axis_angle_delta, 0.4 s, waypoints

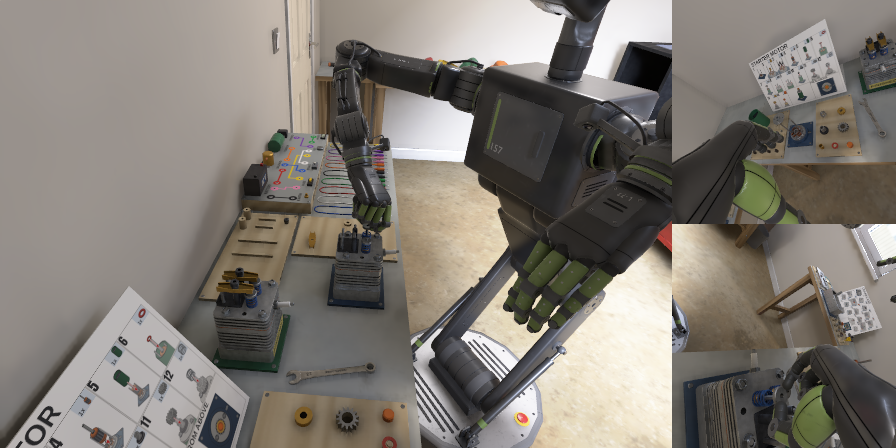R 407 -77 159, 26 6 -96, -24 97 -1, 8, tips 18 30 107, 19 62 109, 7 45 63, -10 43 56, -22 42 51. L 405 345 339, 0 0 -100, -100 0 0, 96, tips 15 12 123, 21 -106 124, 4 -106 125, -13 -107 122, -28 -104 102. Base. Camera 780 530 652, -36 -74 -56, -90 43 2

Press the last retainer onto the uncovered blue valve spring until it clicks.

right position: 0.0 -0.1 -0.9; rotation: 0.41 -0.91 0.03 0.8; gripper: 0.0; thumb: -0.1 0.6 -0.3; index: 0.1 -0.8 -0.4; middle: 0.0 0.0 0.0; ring: 0.0 0.0 0.0; little: 0.1 0.0 0.0
left position: 0.0 0.0 0.0
base: 0.0 0.0 0.0
